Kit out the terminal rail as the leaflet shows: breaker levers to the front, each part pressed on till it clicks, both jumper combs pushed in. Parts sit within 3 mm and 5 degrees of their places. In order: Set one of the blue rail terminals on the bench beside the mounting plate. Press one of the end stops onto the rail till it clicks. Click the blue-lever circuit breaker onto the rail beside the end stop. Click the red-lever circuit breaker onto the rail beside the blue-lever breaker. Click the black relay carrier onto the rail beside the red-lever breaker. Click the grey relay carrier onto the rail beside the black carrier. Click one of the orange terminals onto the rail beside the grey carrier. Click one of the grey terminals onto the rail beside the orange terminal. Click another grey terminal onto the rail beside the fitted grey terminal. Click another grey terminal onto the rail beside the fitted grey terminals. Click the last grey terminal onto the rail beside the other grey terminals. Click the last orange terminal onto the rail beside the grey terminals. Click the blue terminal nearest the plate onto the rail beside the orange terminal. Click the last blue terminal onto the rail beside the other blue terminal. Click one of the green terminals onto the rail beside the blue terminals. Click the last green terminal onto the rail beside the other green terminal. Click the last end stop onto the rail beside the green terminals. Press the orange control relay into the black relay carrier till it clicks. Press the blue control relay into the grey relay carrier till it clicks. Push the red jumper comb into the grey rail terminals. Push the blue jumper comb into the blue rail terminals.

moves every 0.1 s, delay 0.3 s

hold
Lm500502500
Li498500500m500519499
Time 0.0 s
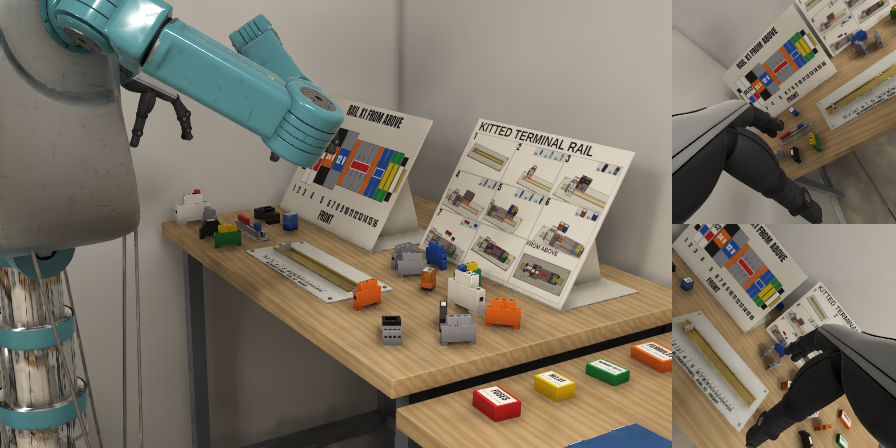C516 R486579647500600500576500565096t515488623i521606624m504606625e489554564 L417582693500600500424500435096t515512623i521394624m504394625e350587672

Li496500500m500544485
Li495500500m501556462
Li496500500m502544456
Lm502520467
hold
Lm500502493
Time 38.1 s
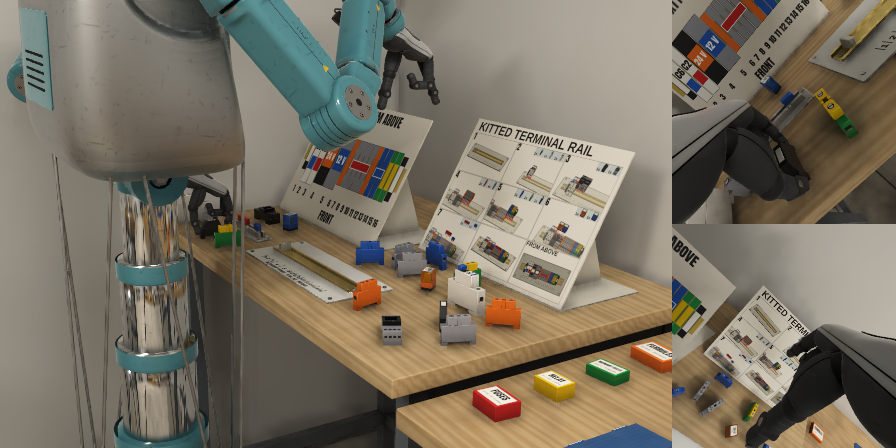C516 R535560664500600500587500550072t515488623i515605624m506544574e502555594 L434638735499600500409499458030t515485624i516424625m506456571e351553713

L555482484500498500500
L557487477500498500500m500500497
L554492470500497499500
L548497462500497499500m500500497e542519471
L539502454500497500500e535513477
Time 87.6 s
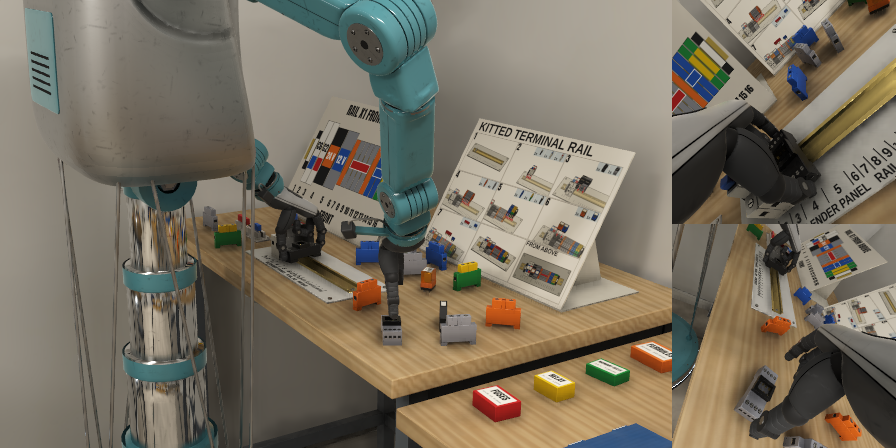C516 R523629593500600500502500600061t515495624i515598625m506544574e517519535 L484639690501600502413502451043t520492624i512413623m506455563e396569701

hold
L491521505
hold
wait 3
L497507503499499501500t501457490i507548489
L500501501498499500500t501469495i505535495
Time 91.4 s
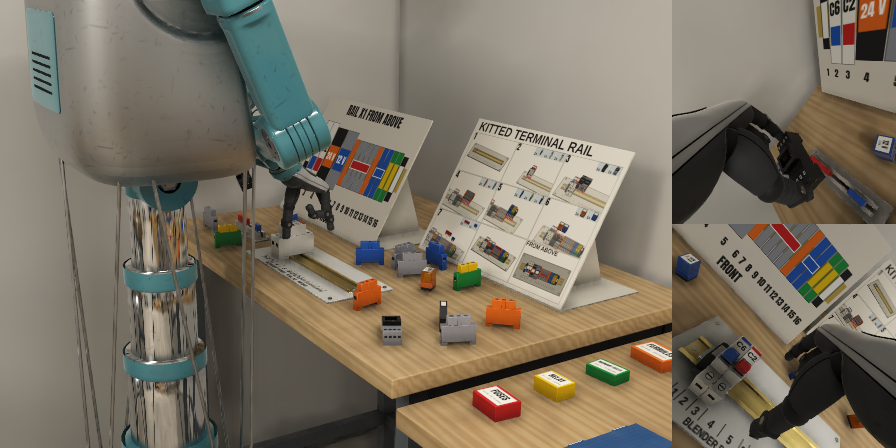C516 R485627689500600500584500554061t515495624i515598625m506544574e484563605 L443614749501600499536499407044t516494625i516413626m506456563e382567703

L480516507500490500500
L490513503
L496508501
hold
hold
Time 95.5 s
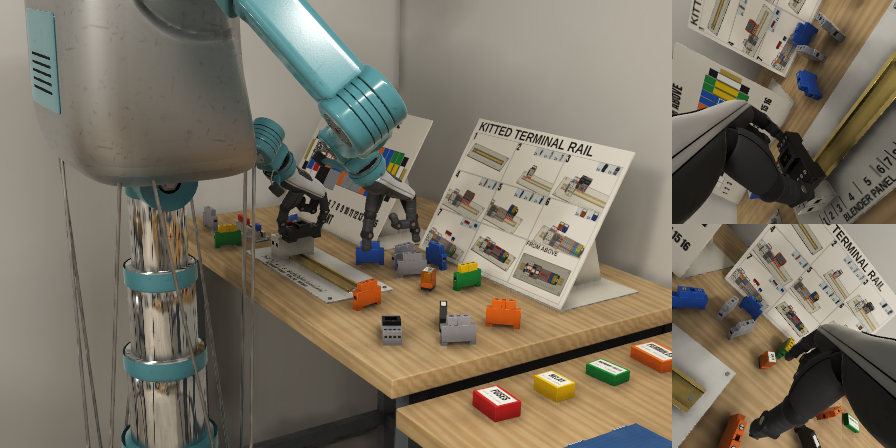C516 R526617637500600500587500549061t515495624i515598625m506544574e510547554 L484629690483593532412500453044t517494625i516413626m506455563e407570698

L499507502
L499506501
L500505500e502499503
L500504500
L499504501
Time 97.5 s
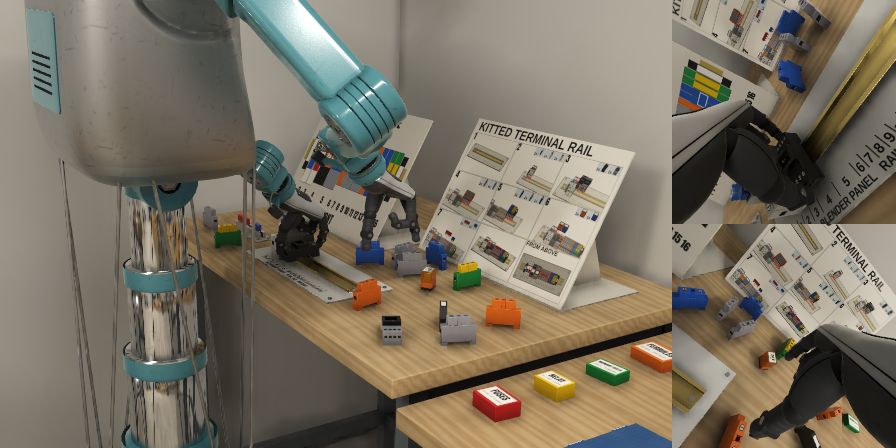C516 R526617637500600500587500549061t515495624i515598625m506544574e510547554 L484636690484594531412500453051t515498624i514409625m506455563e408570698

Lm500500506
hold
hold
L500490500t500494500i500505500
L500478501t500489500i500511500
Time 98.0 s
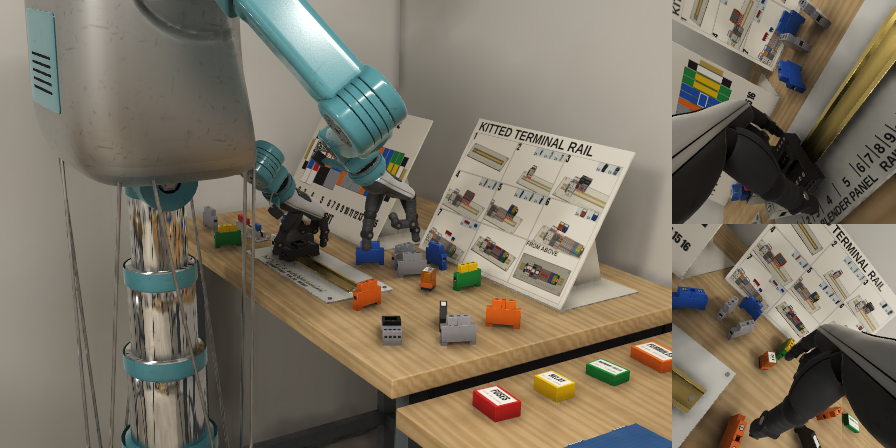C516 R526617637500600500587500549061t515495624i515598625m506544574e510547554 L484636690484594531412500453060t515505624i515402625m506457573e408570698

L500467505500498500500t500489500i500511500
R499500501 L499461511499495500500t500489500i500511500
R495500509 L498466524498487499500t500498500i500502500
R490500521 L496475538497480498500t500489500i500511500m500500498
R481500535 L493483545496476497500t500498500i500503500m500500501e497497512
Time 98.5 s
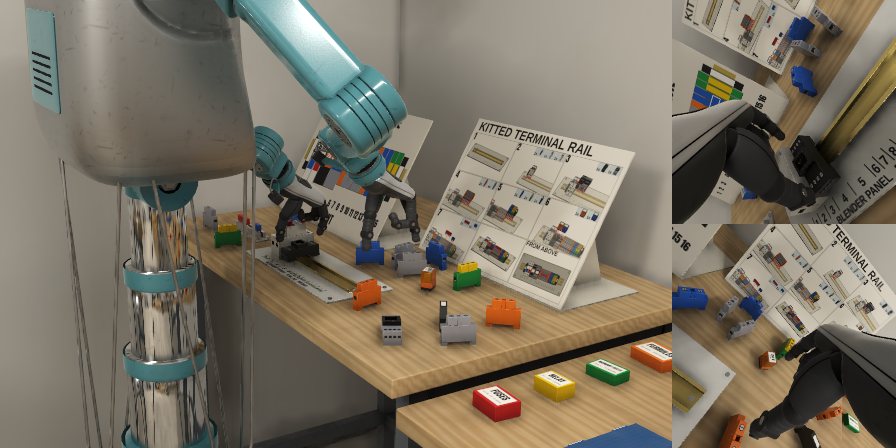C516 R526617637500600500587500549061t515495624i515598625m506544574e510547554 L484625691484594531413501452045t515495625i515413626m506457574e406569701

R473501546e493519544 L489488546496474496500t500497500m500500501e496497512
R467501552e488519551 L485491545497474496500
R463501554e482518554 L482493542497474496500
R459503552e477515554 L478496540498473495500t500499500
R457504550e473512552 L475497539499473495500
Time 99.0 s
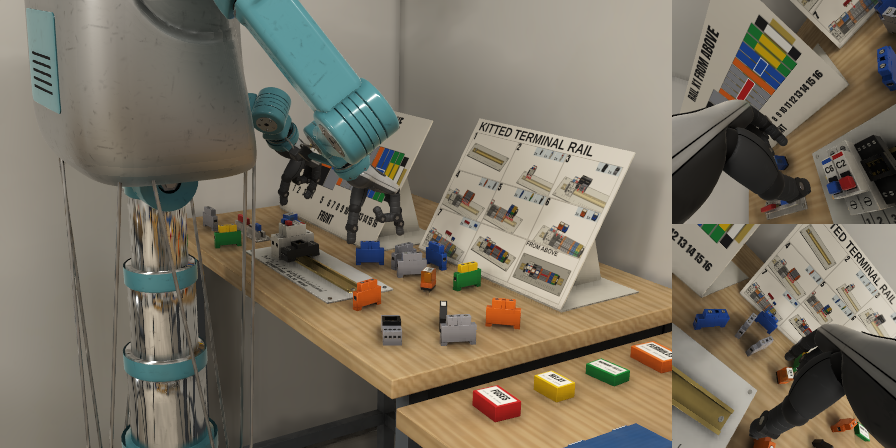C516 R516618654500600500587500549061t515495624i515598625m506544574e506556573 L480614712479597516439500421035t515488625i515419626m506457574e404568706

R456506548e470508550 L471499536499474495500
R457509544e468504546 L468500534499474494500
R464510534e474500537 L464502532500474495500
R473511523e484495529 L462503529501475495500
R486511513e492495518 L460504526501475495500
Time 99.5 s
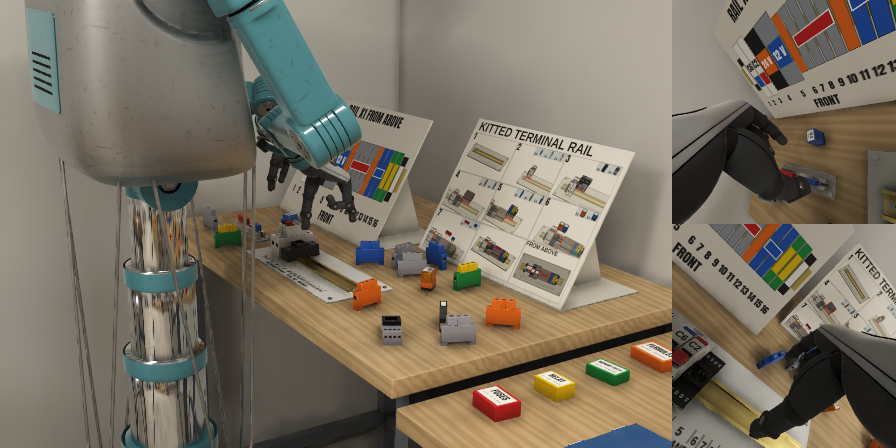C516 R491621684500600499587500549061t515495624i515598625m506544574e491562602 L465612735486599501489500401034t515487625i515419626m506457574e396567708

R494509506 L457506524501475495500
R498506501 L455509521502476496500
L456512518502478496500
L465513513502483497500
L475514509502488498500
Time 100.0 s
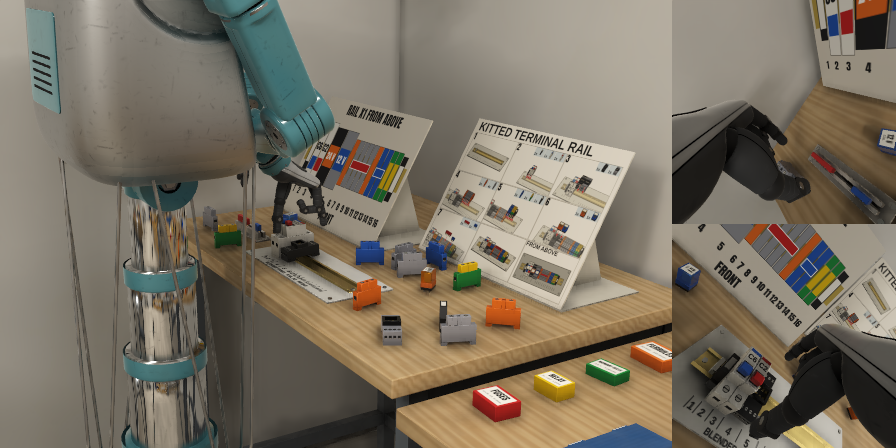C516 R484626691500600499587500549061t515495624i515598625m506544574e485560611 L445615748495600498532499405034t515487625i515419626m506457574e383566705

L485512505501493499500
L493509502501497500500
L498505500
hold
hold
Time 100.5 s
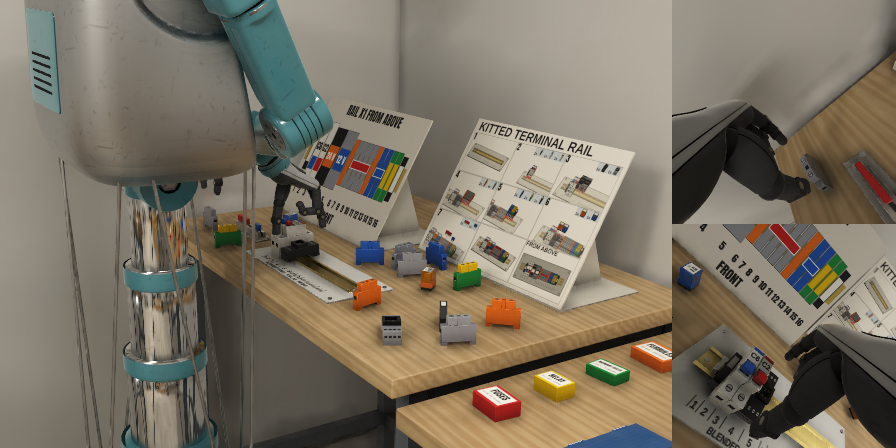C516 R484626690500600500587500549061t515495624i515598625m506544574e485560611 L431621753500600500554499416034t515487625i515419626m506457574e378566701

R500506500t500503500i500496500 L500500500
R500512500t500504501i500495501
R500516501t500513502i500487502m500500498
R501518500501500500500t500502500i500498500m500500501
R500518500t500510501i500490501m500500499
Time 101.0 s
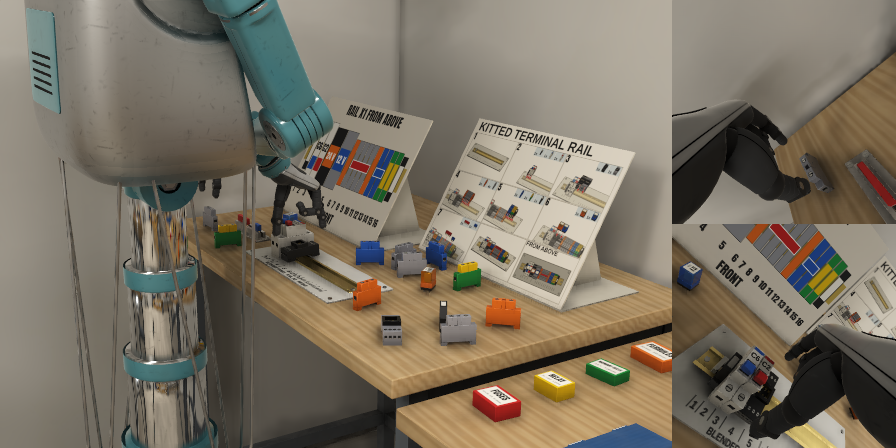C516 R484628690500600499587500549059t515497624i515596625m506544574e484560611 L431622753500600500554500416034t515487625i515419626m506457574e378566701

R499514500t500495499i500505499m500500501
R499509500t500500499i500499499e499498505
R501505500t500499500e503497504
Rt501512500i501488500m500500498
Rt501525499i501476499m500500497
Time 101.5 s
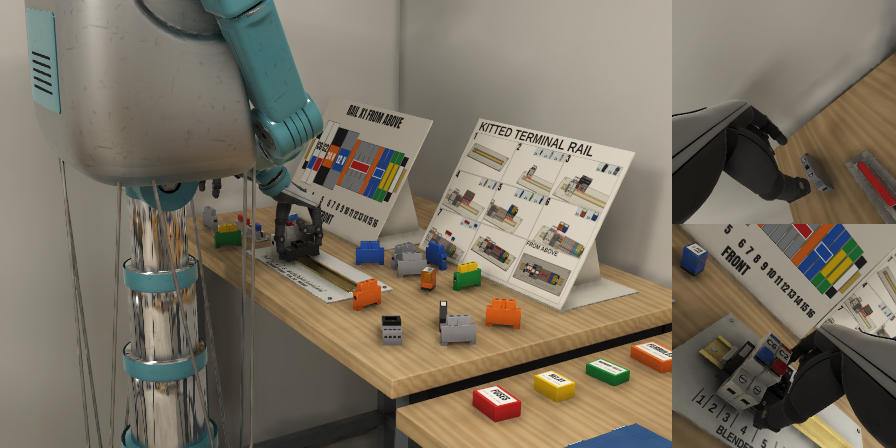C516 R483636691500600500587500549049t515502625i515590626m506544574e481561613 L430622753500600500554500416034t515487625i515419626m506457574e378566701

R500500500t501528498i501474498
Rt501527497m500500497
Rt502532496i503470495m500500497
Rt503543491i504459490m500500497e506496504
Rt503544490i504457489m500500497e511492508
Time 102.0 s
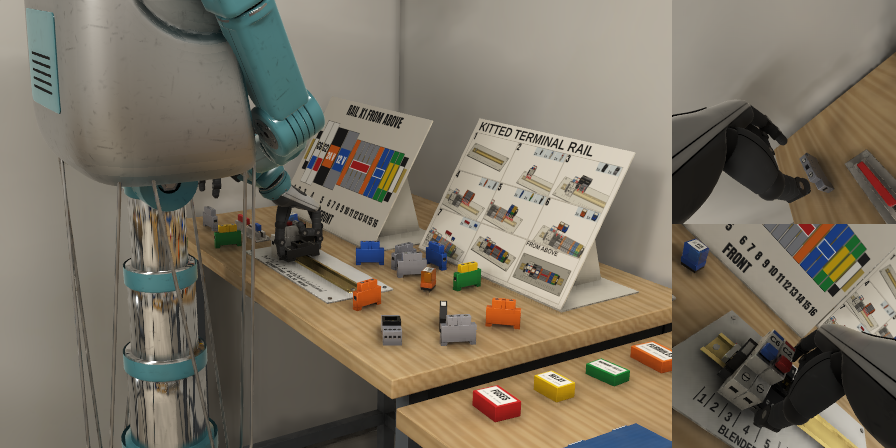C516 R484637691500600500587500549045t515505625i515586626m506544571e482560613 L430622753500600500554500416034t515487625i515419626m506457574e378566701

Rt503545490m500500497e512490510
Ri506457489m500500497e511489510
Rm500500497e508491509
R501501501500500501500
R501502501t502545490m500501498
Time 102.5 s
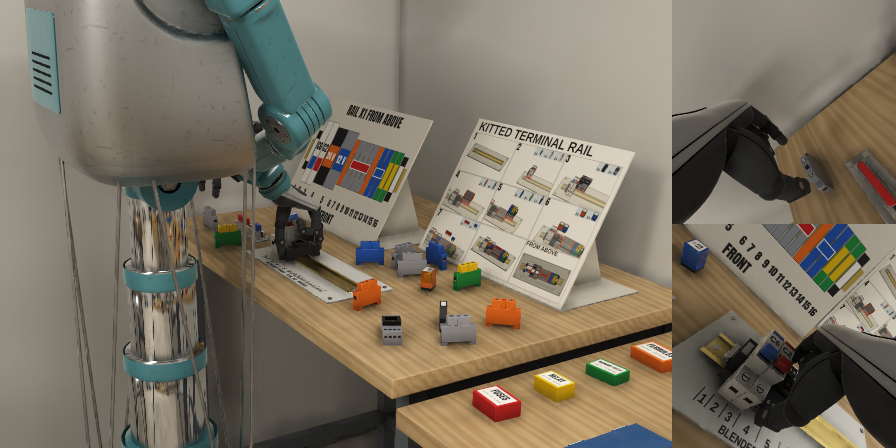C516 R484637691500600500587500549044t515506625i512585625m506544566e487556617 L430622753500600500554500416034t515487625i515419626m506457574e378566701

R501503501
R500505500
R500508499
R500510498
R500511498
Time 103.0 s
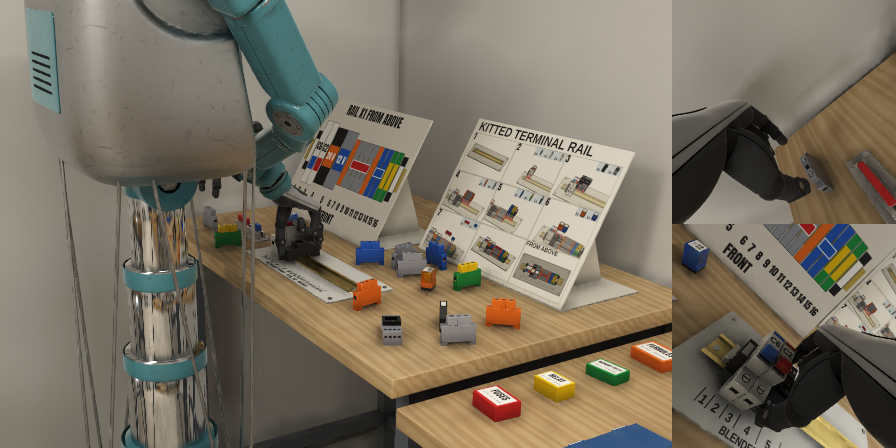C516 R484637691499600500587501549045t514505625i512585625m506545563e487555618 L430622753500600500554500416034t515487625i515419626m506457574e378566701

R500510498499501500500
R500511496
R500513496
R501514495
hold
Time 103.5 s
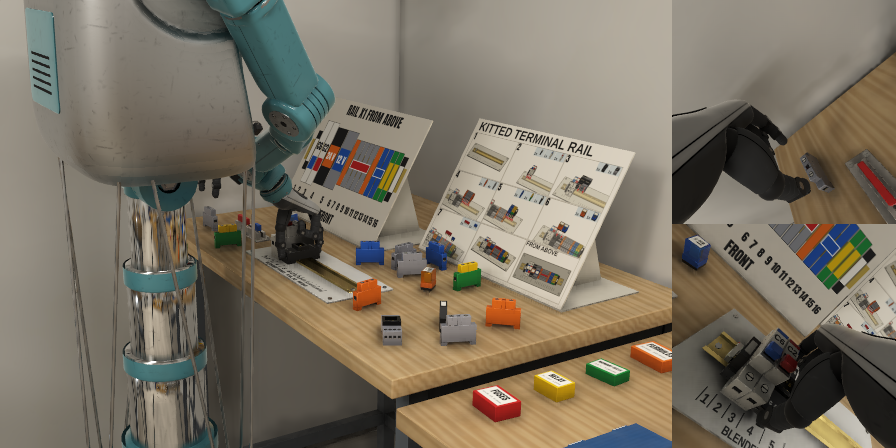C516 R484639691498600500587502549045t513506624i512585625m506545563e486555619 L430622753500600500554500416034t515487625i515419626m506457574e378566701

R500513495
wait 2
R500507497t503531497i504471496
R500503500t501507500i501493500
R500502500t500499500i500501500e494505497
R500501500500500499500t500499500e493506495
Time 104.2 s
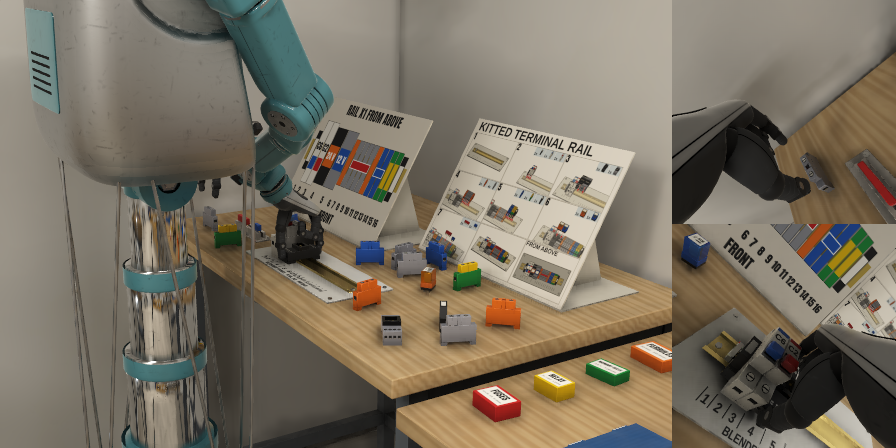C516 R484639691498600500587502549045t513506624i512585625m506545563e486555619 L430622753500600500554500416034t515487625i515419626m506457574e378566701

Rt500499500i500502500e495504496
R500500500t500499500i500502500
R500499500t501495500i501507500m500499503e497503497
R500497500t502496500i502505500m500499505e497504495
R500489499t502492500i502509500m500500506e501504491
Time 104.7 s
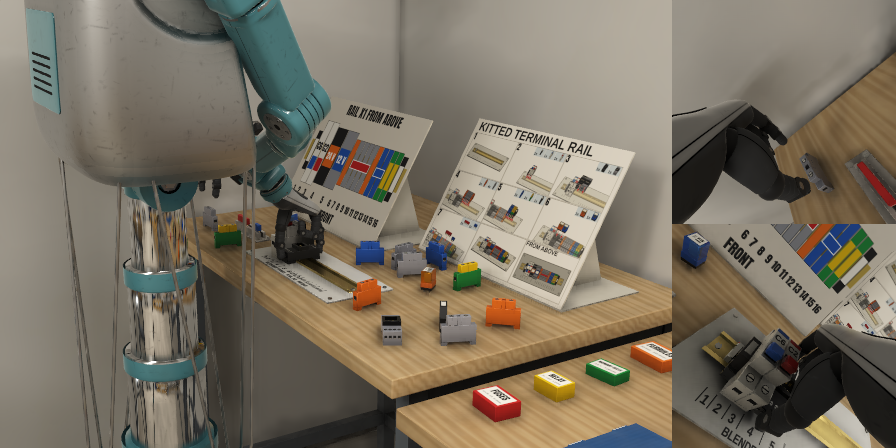C516 R484639691499600499587501549050t512502624i512588625m506545563e484557618 L430622753500600500554500416034t515487625i515419626m506457574e378566701

R504480497500499500500t502496500m500500506e509504486
R516477486500494500500i501504500m500500506
R530478475500489500500
R539482466500486500500t500501500
R541486459500484500500m500500501e548485450
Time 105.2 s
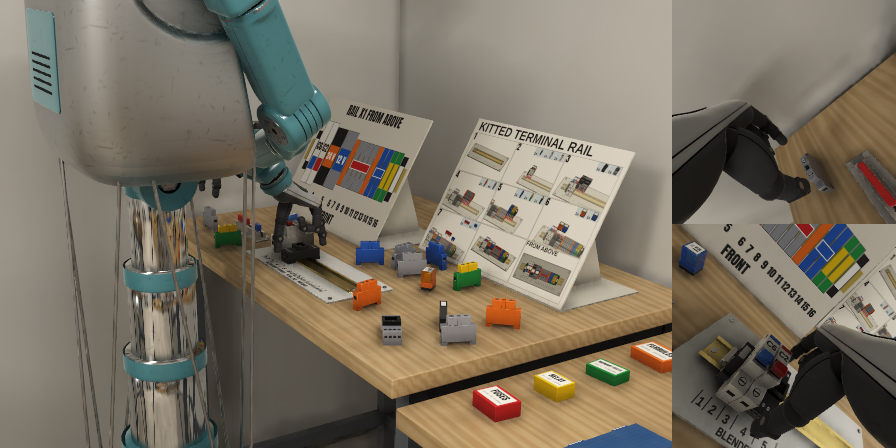C516 R486631689499600499585501552062t515495624i515598625m506544571e489559610 L430622754500600500554500416034t515487625i515419626m506457574e378566701

R539490455500483500500e544479447
R537493452500483500500e537476446
R533495450500483500500e530474445
R530496448500483500500e524471446
R526498445500483500500e517469448
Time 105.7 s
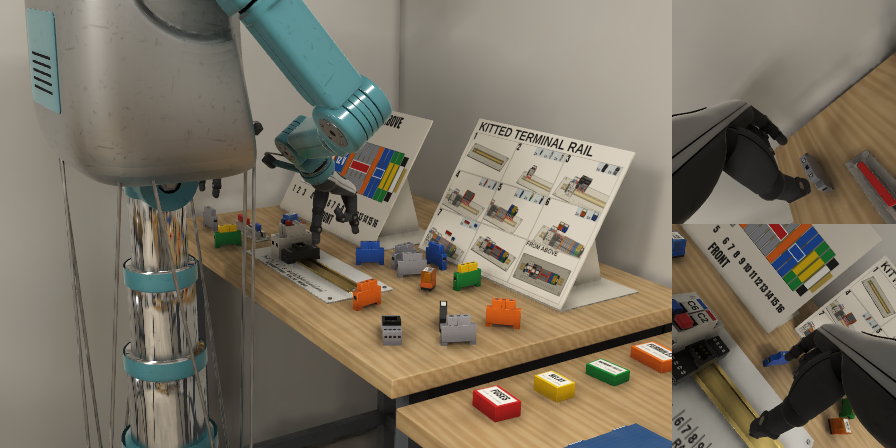C516 R507624667500600500566500575060t515496624i515598625m506544574e513550582 L430622753500600500554500416034t515487625i515419626m506457574e378566701

R522499444500483500500e511467450
R518500442499483501500
R515501441499484501500
R511502440500484500500
R507504440500484500500
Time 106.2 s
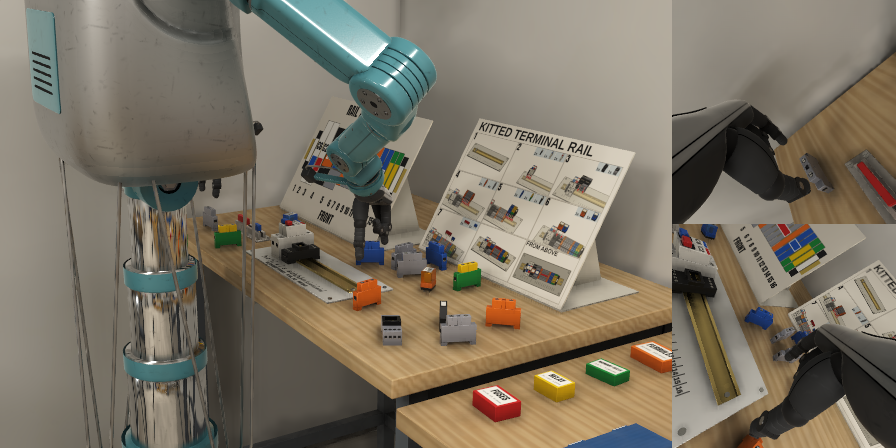C516 R520623640500600500542500591060t515496624i515598625m506544574e521534555 L430622753500600500554500416034t515487625i515419626m506457574e378566701

R503506440500485500500
R501507444500486501500
R499508454500488501500
R498508467500492500500
R498508480500495500500
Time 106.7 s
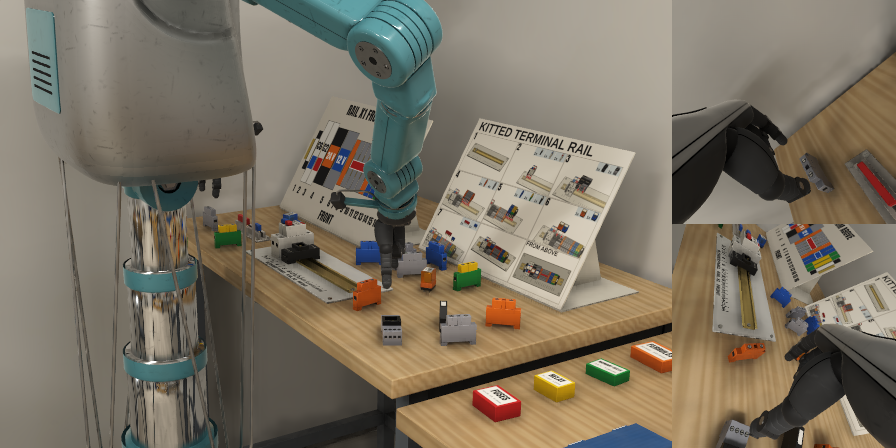C516 R524625607501600500514500599060t515496624i515598625m506544574e518520537 L431622753500600500554500416034t515487625i515419626m506457574e378566701

R499507490
R500505497
R500502500
hold
hold
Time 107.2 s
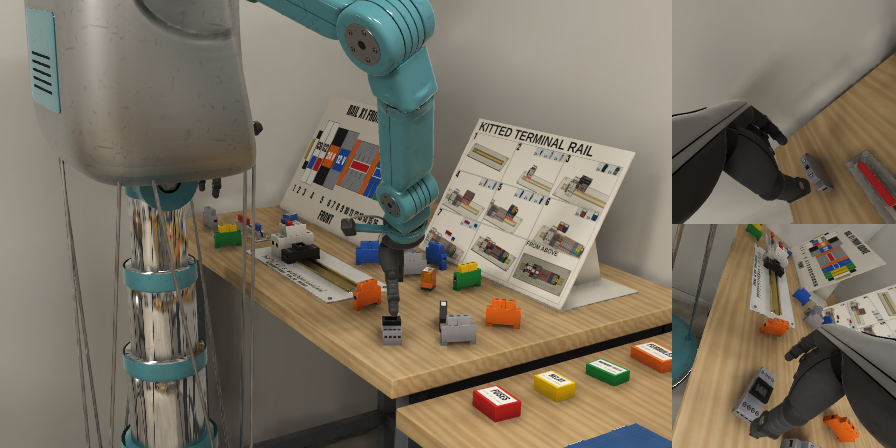C516 R523628594500600500502500600060t515496624i515598625m506544574e516519534 L430622753500600500554500416034t515487625i515419626m506457574e378566701

R500506501500499500500t500504500i500497500
R500512502500498500500t500505501i500496501
R499517502500497501500t500513502i500488502m500500498
R499519501t500503500i500498500m500500501
R500518501500499500500t500511500i500490500m500500499
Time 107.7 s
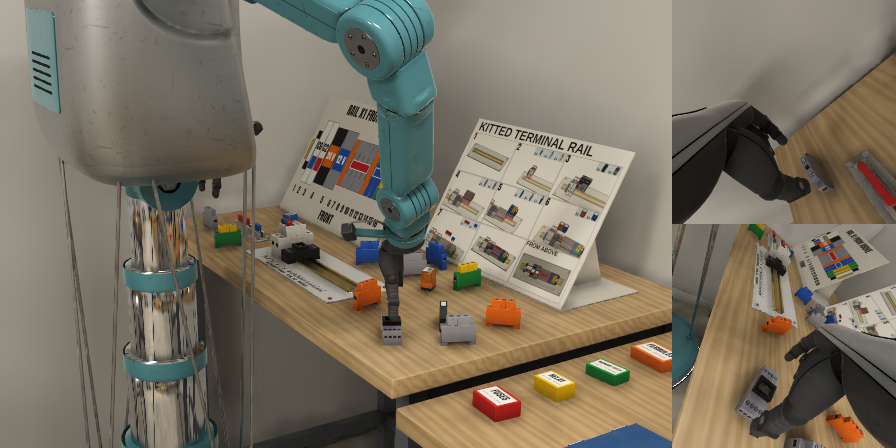C516 R523632594500600500500500600055t515499625i515595626m506544574e516522535 L431622753500600500554500416034t515487625i515419626m506457574e378566701

R500515500t500495499i500506499m500500501
R500509500t500496499i500500499
R500505500t500506500i500495500
Rt500519500i501482500m500500497
Rt501529497i502474498
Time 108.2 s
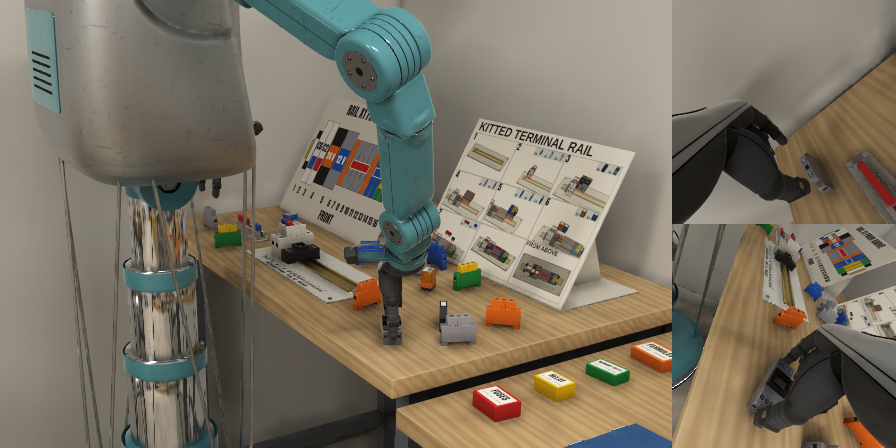C516 R523640594500600500499500600051t515502625i515591626m506544574e515528539 L431622753500600500554500416034t515487625i515419626m506457574e378566701

R500500499i502475498m500500497
Rt502526497i502474497m500500497
Rm500500497
Rm500500497
R500495501m500500497
R499485503500501500500
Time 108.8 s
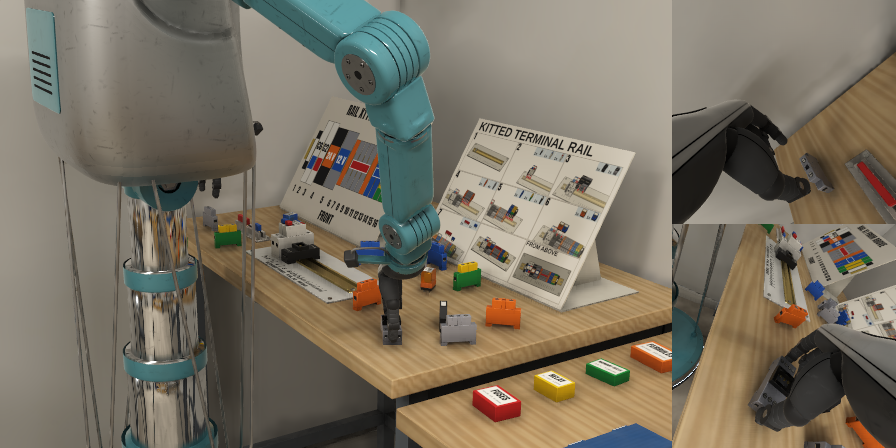C516 R523640594500600500499500600044t515507625i515588626m506544569e515529539 L431622753500600500554500416034t515487625i515419626m506457574e378566701

R497475514500504500500t501526497m500500497
R494470530500509500500
R490472544500514500500m500500497e503498502
R487478553500517500500e502511510
R486484557500518500500
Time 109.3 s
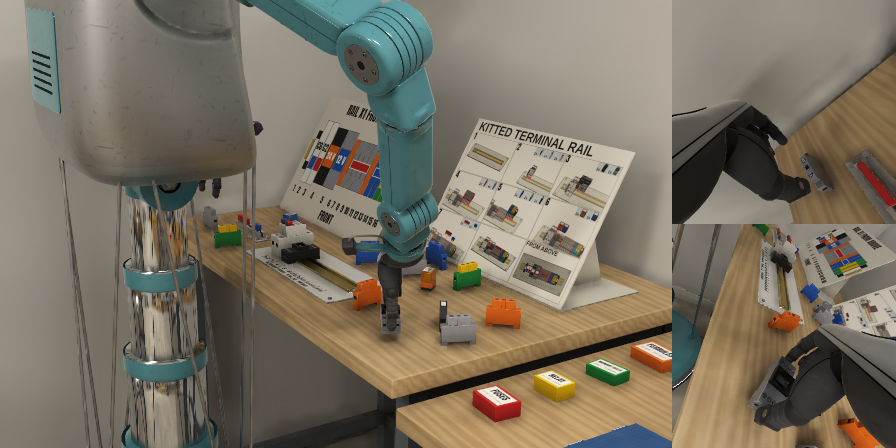C516 R522632599500600500503500600044t516507625i515588626m506544565e517523537 L431622753500600500554500416034t515487625i515419626m506457574e378566701

R483488557500519500500m500501499
R481491557500519500500
R480494557500519499500
R479496556500519499500e492537546
R477498555500520499500e487536552
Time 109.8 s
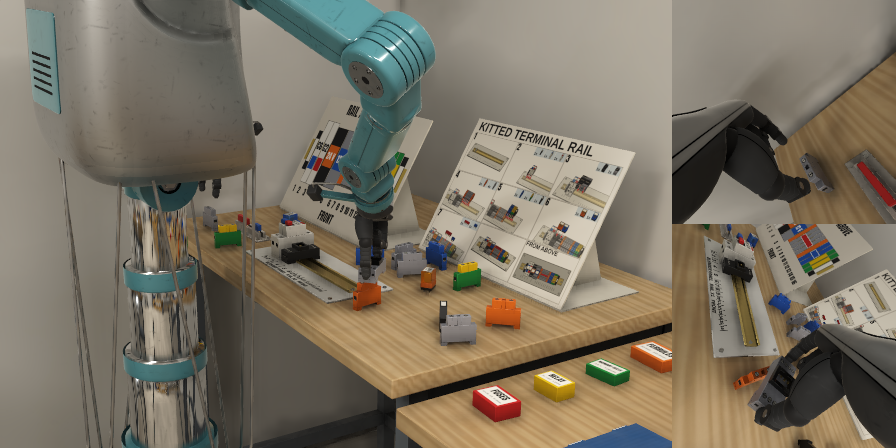C516 R513622631499600500539501592044t515507625i515588626m506545563e517535548 L431622753500600500554500416034t515487625i515419626m506457574e378566701

R476500555500520499500e480535556
R473502554500519500500e473533558
R472504552500519500500e468528559
R471507551500519499500e463522560
R474509544500516499500e462514554
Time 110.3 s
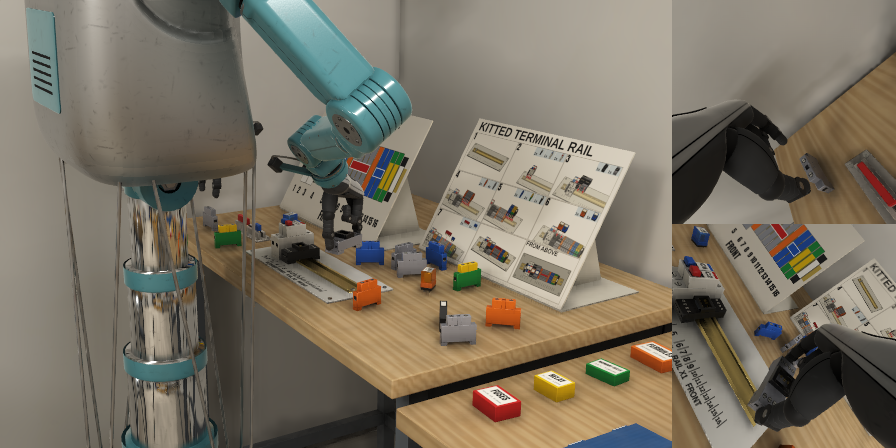C516 R501621661499600500569501572044t515507625i515588626m506545563e508555576 L431622753500600500554500416034t515487625i515419626m506457574e378566701

R479511533501512499500e467508541
R486511521501508499500
R493510511500504500500
R498506505
R499503501
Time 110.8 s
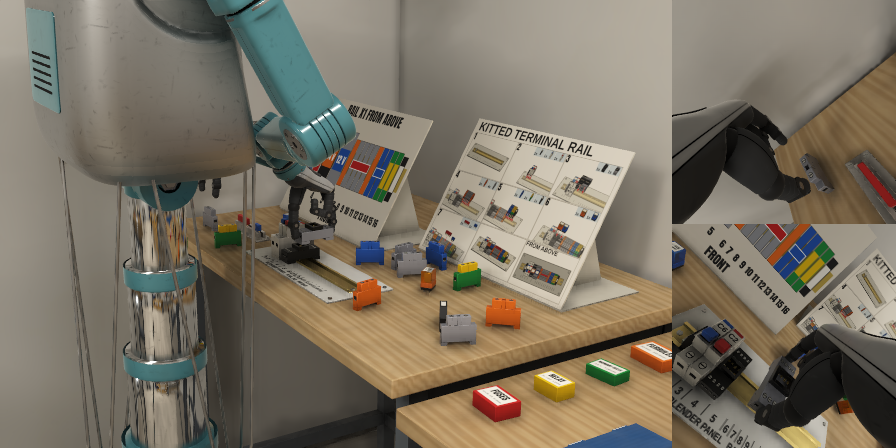C516 R488627682500600500586500551044t515507625i515588626m506545563e490562601 L430622754500600500554500416034t515487625i515419626m506457574e378566701

hold
hold
hold
R500504501t502538493i503462493
R500509501499500500500t503543490i504457490
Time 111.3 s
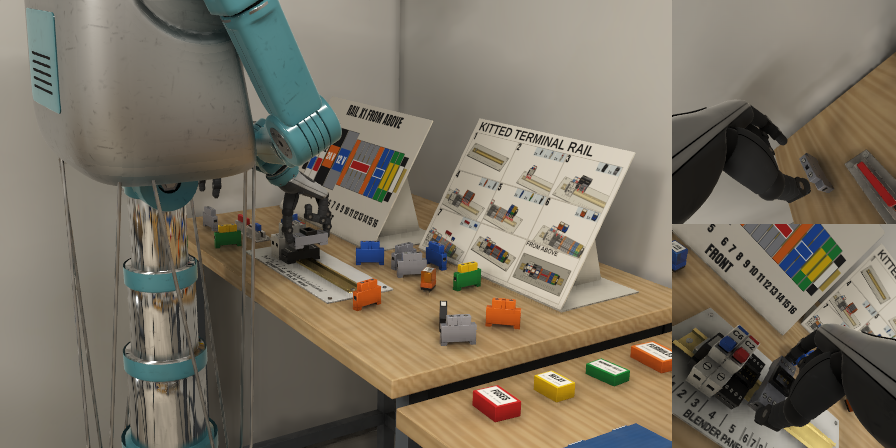C516 R488628683500600500587500550044t515507625i515588626m506545563e489562603 L431622753500600500554500416034t515487625i515419626m506457574e378566701

R499512500t503545489i504455489
R499513500
R499512501
R499509503500499500500
R499508502
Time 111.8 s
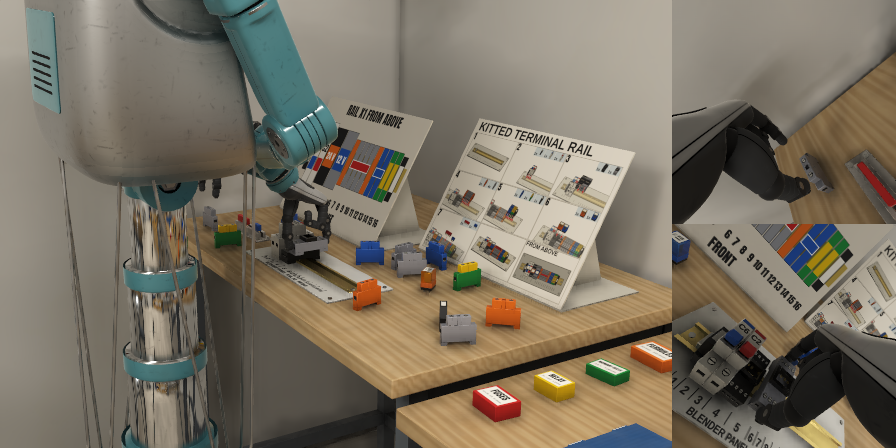C516 R487634683500600499587501550043t515508625i514587626m506545563e486562604 L430622753500600500554500416034t515487625i515419626m506457574e378566701

R500507501
R500507500
R500508499
R500510498499501501500
R500511497
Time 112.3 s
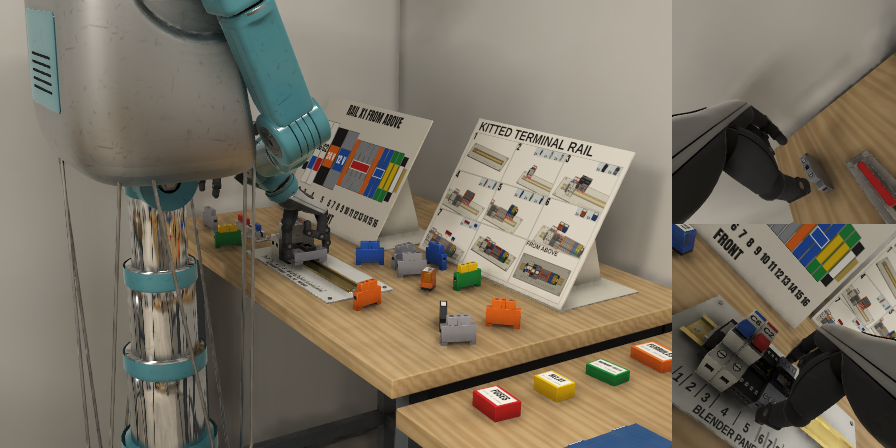C516 R487637684500600499586500551044t515507625i514587626m506545563e484562606 L430622753500600500554500416034t515487625i515419626m506457574e378566701

R500512497t504546488
R500513496498500500500
R500514495
R500514495
hold
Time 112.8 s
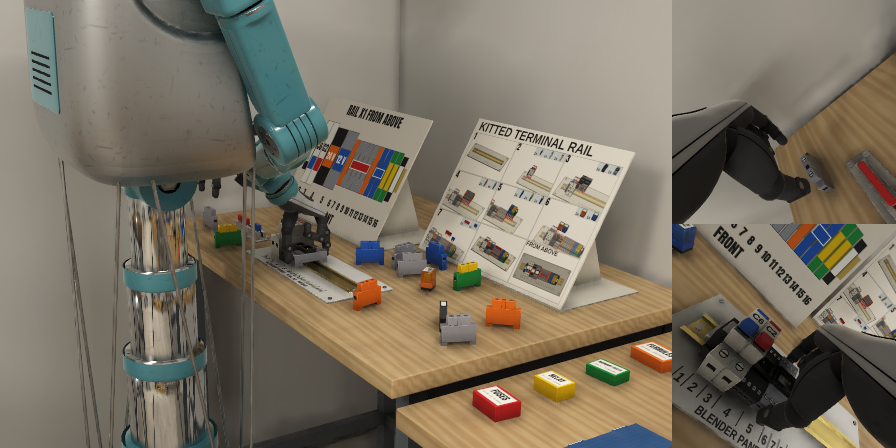C516 R487639684500600498586501550044t514507624i513587625m506545563e484562607 L430622753500600500554500416034t515487625i515419626m506457574e378566701

hold
R500507497t502524497i503477498
R500502500t499500500i500499500
R500501501t500499500i500501500
R500501500t500499500i500501500
R500500500t500499500i500502500
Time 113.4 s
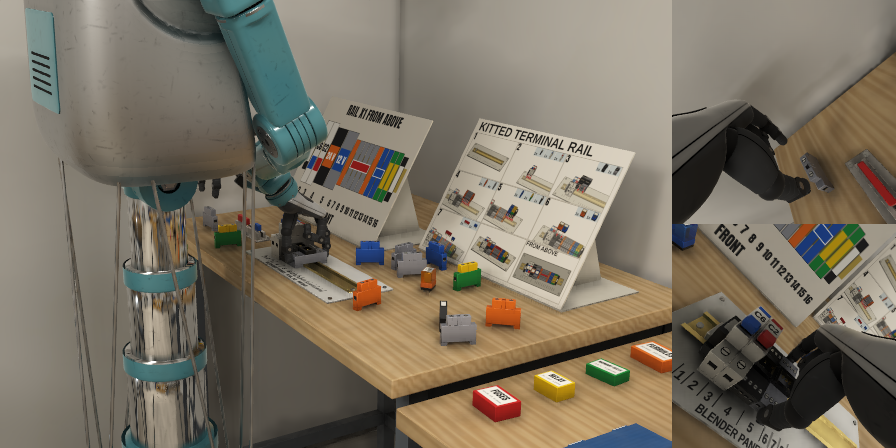C516 R487639684500600497587501550046t514506624i513588625m506545563e483563607 L431622753500600500554500416034t515487625i515419626m506457574e378566701

R500499500t501498500i500502500
R500498500t501490499i501509500m500499504e504498501
R500496500t502503501i502501501m500499512
R501488499t501506500i502492500
R504479497500501500500t501513501
R515472487500504500500t500504500i500491500
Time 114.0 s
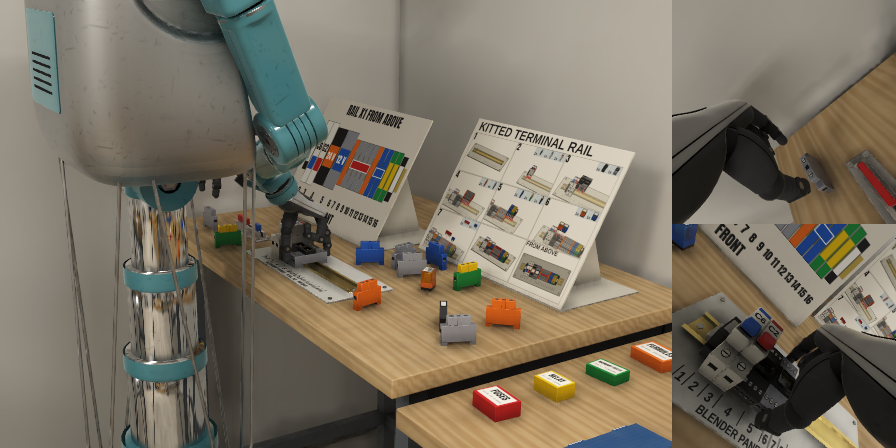C516 R487638684500600497587502550055t514500624i513595625m506544564e484562607 L430622753500600500554500416034t515487625i515419626m506457574e378566701

R527469474500507500500t500504500
R537473464500510500500t500499500i500499500e529497465
R543480459500512500500t501516499i502484499m500500498e528494462
R546485457500512500500t500501500i500499500m500499500e524492461
R546489456500512500500t500508499i500492499m500500499e521491460
